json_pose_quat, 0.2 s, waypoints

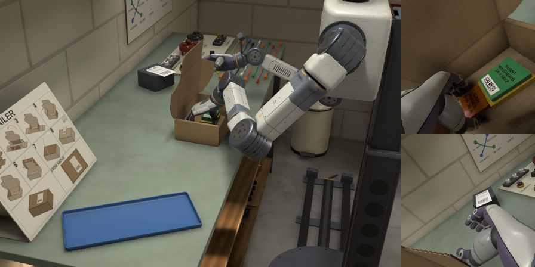R 575 -258 989, 62 69 -37, 74 -67 0, 50, tips 14 16 124, 21 80 125, 4 80 126, -12 81 121, -27 83 109. L 504 -32 857, 0 -1 -100, -100 6 0, 58, tips 15 -12 124, 21 -84 125, 4 -85 125, -13 -86 122, -27 -88 109. Base. Camera 100 1541 1704, 22 -85 -47, -97 -26 1
{"right": {"position": [0.575, -0.258, 0.989], "rotation": [0.229, -0.757, -0.335, -0.511], "gripper": 0.050, "thumb": [0.014, 0.016, 0.124], "index": [0.021, 0.080, 0.125], "middle": [0.004, 0.080, 0.126], "ring": [-0.012, 0.081, 0.121], "little": [-0.027, 0.083, 0.109]}, "left": {"position": [0.504, -0.032, 0.857], "rotation": [0.002, 0.686, -0.727, 0.005], "gripper": 0.058, "thumb": [0.015, -0.012, 0.124], "index": [0.021, -0.084, 0.125], "middle": [0.004, -0.085, 0.125], "ring": [-0.013, -0.086, 0.122], "little": [-0.027, -0.088, 0.109]}, "base": [0.000, 0.000, 0.000]}

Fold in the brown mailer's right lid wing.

{"right": {"position": [0.569, -0.233, 0.988], "rotation": [0.296, -0.713, -0.423, -0.475], "gripper": 0.053, "thumb": [0.016, 0.012, 0.124], "middle": [0.004, 0.080, 0.125], "ring": [-0.012, 0.080, 0.121], "little": [-0.027, 0.083, 0.110]}, "left": {"position": [0.503, -0.030, 0.847], "rotation": [-0.001, 0.687, -0.727, 0.001], "gripper": 0.061, "thumb": [0.015, -0.010, 0.124], "index": [0.021, -0.085, 0.125], "little": [-0.027, -0.089, 0.110]}}
